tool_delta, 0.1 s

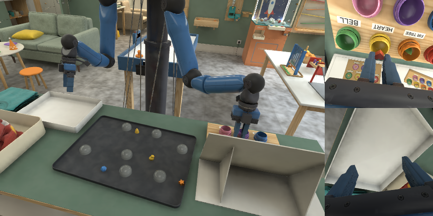R -465 491 918, -12 95 -29, 54 -18 -82, 94. L 339 528 624, -4 99 -17, 97 0 -23, 19. Base. Camera 625, 2 55 84, 100 -4 0

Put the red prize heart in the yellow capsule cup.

R500500500 L501499507500500500490 B500500500
